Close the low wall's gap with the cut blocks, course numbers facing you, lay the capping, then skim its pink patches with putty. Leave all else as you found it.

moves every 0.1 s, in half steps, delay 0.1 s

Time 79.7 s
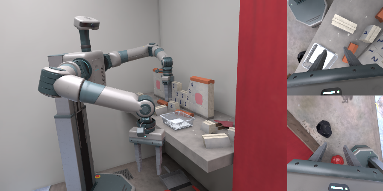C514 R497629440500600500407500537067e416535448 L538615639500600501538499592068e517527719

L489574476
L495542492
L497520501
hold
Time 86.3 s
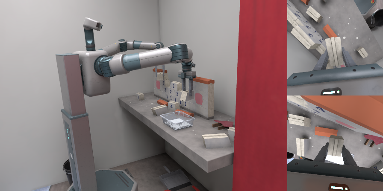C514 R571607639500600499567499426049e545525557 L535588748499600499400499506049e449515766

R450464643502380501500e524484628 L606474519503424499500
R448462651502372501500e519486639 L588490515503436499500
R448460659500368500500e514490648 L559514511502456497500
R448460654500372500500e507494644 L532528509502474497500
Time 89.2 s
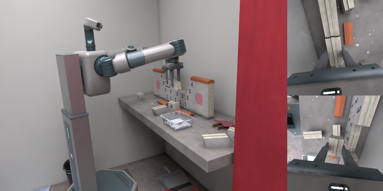C514 R557597682500600500592500540049e549519597 L554606752500600500408500460049e469530747

L497512498500500500515
hold
hold
L496498500
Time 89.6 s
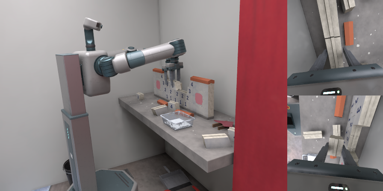C514 R557597682501600500592499540049e549519597 L555609752500600500408500460064e469532747

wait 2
L493494500
L496482500
L494462499500500500504
L490426496
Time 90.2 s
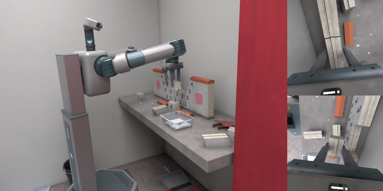C514 R557597682500600500592500540049e549519597 L554608752500600500408500460064e469532747

R497496501 L481396493
R505492510 L456390484
R515488521 L428402472
R532480543 L397436464
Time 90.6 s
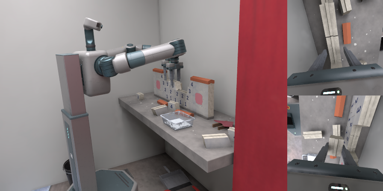C514 R558597682500600500592500540049e549519598 L553596751500600500408500460068e467524749

R550472567500500500500 L378472461
R566466586 L366512468
R576460597 L360548483e407488588
R574462593 L367580504
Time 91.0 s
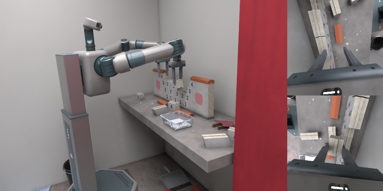C514 R564593690500600500592501540049e548520607 L537589746500600501408501460068e453513762

R559468575 L381604524
R538476552 L396618541
R521486527 L413624549
L430612548
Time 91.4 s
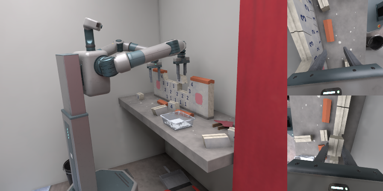C514 R574589703499600500592501540049e544520623 L519602748500600500408501460068e440516775

L448586538
L465556525
L480530513
hold
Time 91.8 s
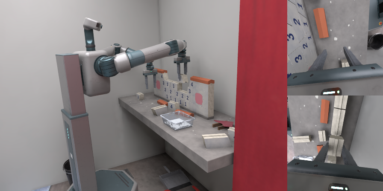C514 R576588705500600500592500540049e543520625 L510617755500600500408500460068e433524781

hold
hold
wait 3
L501498498
L504496498
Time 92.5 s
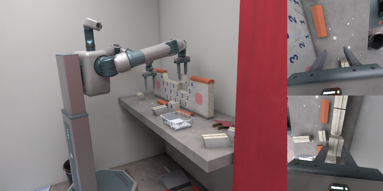C514 R576588705500600500592500540049e543520625 L509619756500600500408500460068e432525782

hold
hold
L499498497
R498496496
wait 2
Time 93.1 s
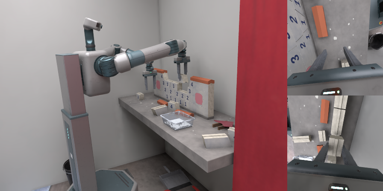C514 R576588705500600500592500540049e543520625 L510619756500600500408500460068e433525781

R497514498
R495536497
R495566497
R495586497
R496588500499500502500
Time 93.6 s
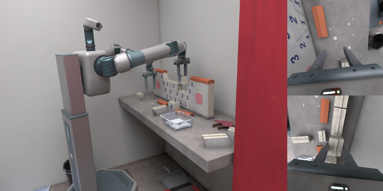C514 R575592705500600500592500540049e544522625 L509619756500600500408500460068e433525781

R493578503
R495558504
R496540502
R497524498
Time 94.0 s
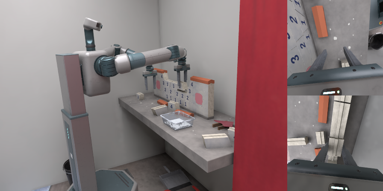C514 R575605705499600499592501540049e544529626 L510619756500600500408500460068e433525781

R497512498501500498515
hold
hold
hold
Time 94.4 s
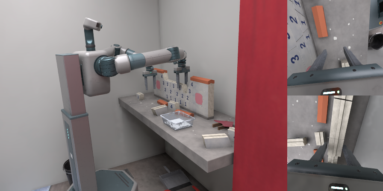C514 R575608705500600500592500540064e545531626 L509619756500600500408500460068e433525781

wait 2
R498494499
R498478499
R497456498500500500504
R493416496e493456507
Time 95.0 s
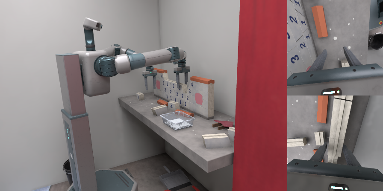C514 R575608705500600500592500540064e545531626 L509619756500600500408500460068e433525781

R485386490e491434499
R454386479e497430475
R420408462
R392446432
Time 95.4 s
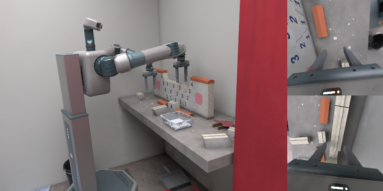C514 R573594705500600500592500540068e544522624 L510619756500600500408500460068e433525781

R381476404
R404502371
R437516348
R485526332e514514341
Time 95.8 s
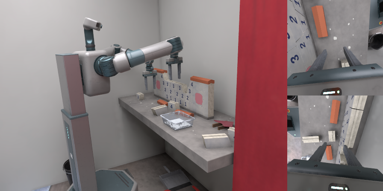C514 R557588693501600500592499540068e547516608 L509619756500600500408500460068e433525781

R521530327e507522342
R546534328e500530346
R560534330e492534351
R564534330e484536356
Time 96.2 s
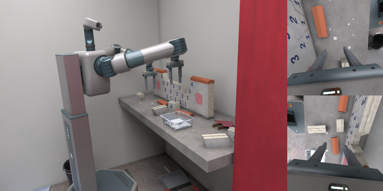C514 R558592668501600500592499540068e549518583 L510619756500600500408500460068e433525781

R566534331e477536363
R566534331e471538369
R567532332e466536377
R567532332e462536384
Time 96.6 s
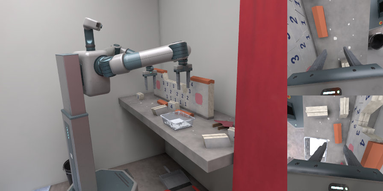C514 R568597643500600500592500540068e546523560 L510619755500600500408500460068e433525781

R567532332e457534391
R566532334e457532402
R566532334e456530411
R566532334
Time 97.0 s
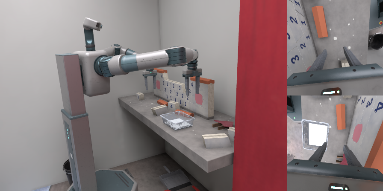C514 R579603617500600500592500540068e539528542 L510619755500600500408500460068e433525781

R566532334
R566532334
R566530334
R566532334
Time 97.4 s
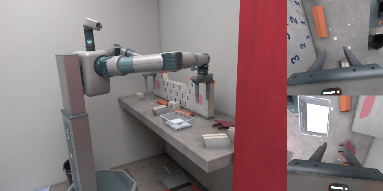C514 R590608592500600500592500540068e532533529 L510619755500600500408500460068e433525781

R566530334e481512474
R566530334
R566530334498500499500
R566530338
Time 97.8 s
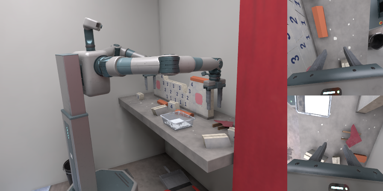C514 R601613567499600500592501540068e528536523 L510619755500600500408500460068e433525781

R563528346
R551522374
R538516406
R521508444
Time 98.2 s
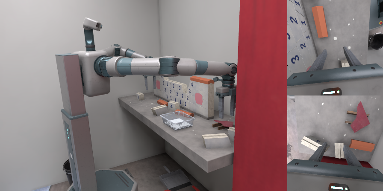C514 R611618543499600501592501540068e529538524 L510619755500600500408500460068e433525781

R510502473
hold
hold
hold
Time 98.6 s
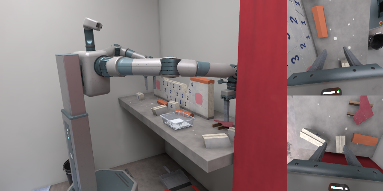C514 R614620536500600500592500540068e530539526 L510619755500600500408500460068e433525781

hold
hold
hold
R495496504
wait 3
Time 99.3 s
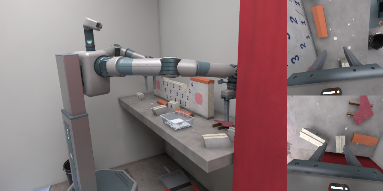C514 R614620536500600500592500540068e530539526 L510619755500600500408500460068e433525781

hold
B498497505
B491489520
B483480537
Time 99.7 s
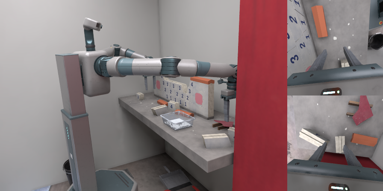C514 R615620538500600500591500541068e531539526 L508619756500600500409500459068e432525781

B479474547
B480475543
B486483529
hold
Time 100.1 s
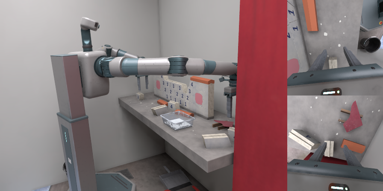C514 R623619551500600500586500552068e541539530 L491618755500600500414500448068e413525772

R499496509
hold
hold
hold
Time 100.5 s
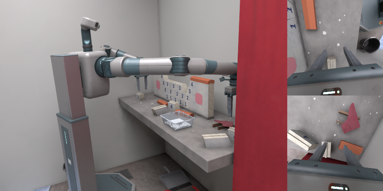C514 R625619555500600499585501553068e543539531 L490620757500600500415499447068e410525771

hold
hold
hold
hold
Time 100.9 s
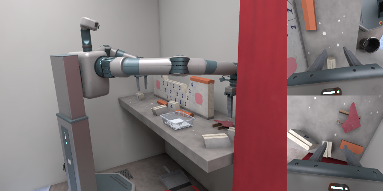C514 R624620553500600500585500552068e542539531 L490619755500600500415500447068e410525771

hold
hold
hold
hold
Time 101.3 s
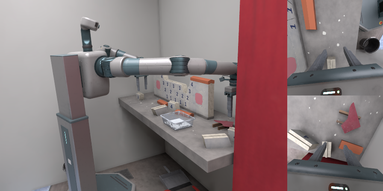C514 R624619554500600500585500553068e543539531 L490619756500600500415500447068e410525771

hold
R497504486500498500500 L495504516495502497500
R495516466500496500500 L490512534488504493500
R495534433500492500500 L483524569474508486500
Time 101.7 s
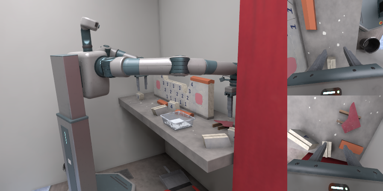C514 R625620553500600500585500553068e543539531 L490619756500600499415500448068e410525771

R492548408500490500500 L475534600463512479500
R493546406501490498500 L469540625454514476500
R492538422499492497500 L469542632453514473500
R495522452499494497500 L472536612459512475500
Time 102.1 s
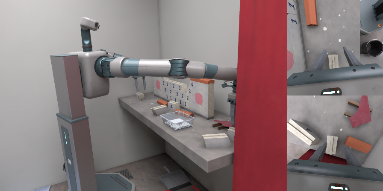C514 R624627540499600500582500557068e541542529 L487624771509598480412498453068e400535775

R497512475 L477528585469510481500
L484516552482506487500
R498500496500500500500
hold
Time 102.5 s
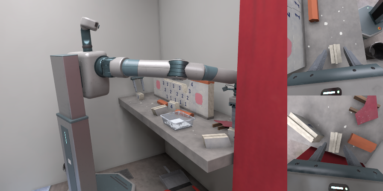C514 R624629536500600500581500558068e540543527 L484629784517592463409500458068e396546777

hold
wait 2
R497496501
hold
L497500501
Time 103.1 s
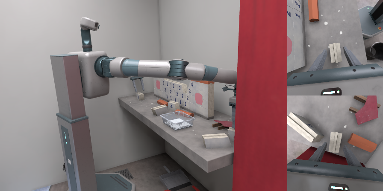C514 R624629536500600500581500558068e540543527 L484629785517591463409500458068e395547777

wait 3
L497498501
hold
hold
R496510500 L497512501
R496526500 L498528499
R496550500 L498552499500502500500
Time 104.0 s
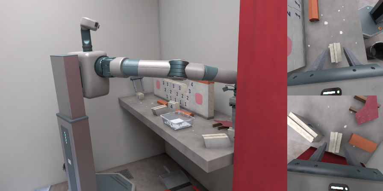C514 R624630536500600500581500558068e540544527 L484630785517591463409500458068e395547777

R497568501 L499568497
R496566502 L498568499
R497556501 L498558499
R496534500 L498536499500500500500
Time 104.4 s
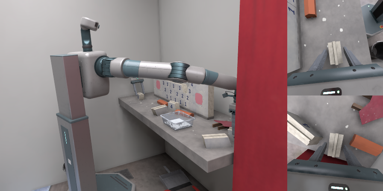C514 R624640536500600500581500558068e542547530 L484639785517591463409500459068e397553776

R496516500500500500460 L497518498500500500460
R496504500500500500460 L497506501500500500460
R496498502500500500460 L497500501500500500460
R496498502500500500490 L497500501500500500490
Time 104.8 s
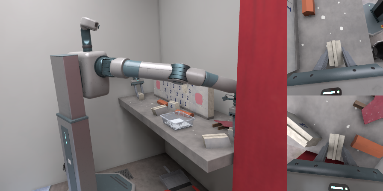C514 R624643536500600500581500558049e542549531 L484643784517591463409500459049e398555775

R497496501500500500490 L497500501500500500490
R497496501500500500490 L497498501500500500490
R497494501 L497496501
R497478501 L497482501
R495454504 L502464497
R486420522 L519444477500496500500
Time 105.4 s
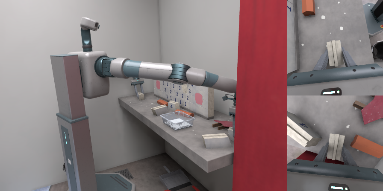C514 R624642536500600500581500558049e542549531 L484642785516591463409500459049e399555775

R471396546500502500500 L540434452500492500500
R454396585500506500500 L566436421500486500500
R440410618500508500500 L588442397500482500500
R429428644500508500500e486472477 L604450383498480499500e561464482
